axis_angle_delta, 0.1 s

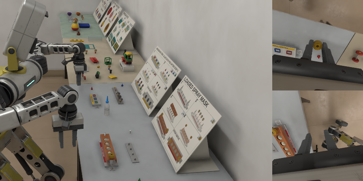R 389 -276 122, 0 0 -100, -88 -48 0, 36. L 199 435 62, 0 0 -100, -41 91 0, 24. Base. Camera 771 -1322 864, -12 90 -41, 98 16 7

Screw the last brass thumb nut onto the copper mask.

right position: 0.0 0.0 0.0
left position: 1.5 -2.6 3.0; rotation: 0.00 0.00 1.00 3.5; gripper: 0.0
base: 0.0 0.0 0.0
